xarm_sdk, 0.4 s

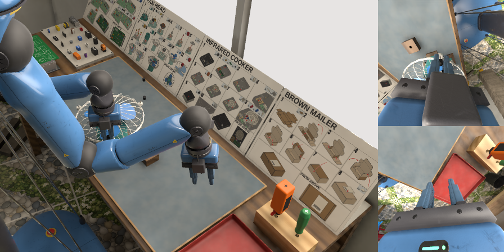R 425 -465 246, 11 -8 -99, 69 -72 14, 36. L 316 -117 190, 0 0 -100, -86 51 0, 12. Base. Camera -65 -974 1131, 46 55 -70, 78 -62 3
right.set_servo_cartesian([424.8, -464.5, 245.6, 172.1, -1.4, 44.0])
right.set_gripper_position(329)
left.set_servo_cartesian([315.6, -117.3, 190.4, 180.0, 0.2, -120.5])
left.set_gripper_position(107)
base.move(0.0, 0.0, 0.0)

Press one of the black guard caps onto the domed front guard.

right.set_servo_cartesian([424.7, -464.1, 245.9, 172.1, -1.4, 44.0])
left.set_servo_cartesian([316.9, -116.8, 188.2, 179.6, -0.2, -120.5])
left.set_gripper_position(0)
base.move(0.0, 0.1, 0.0)
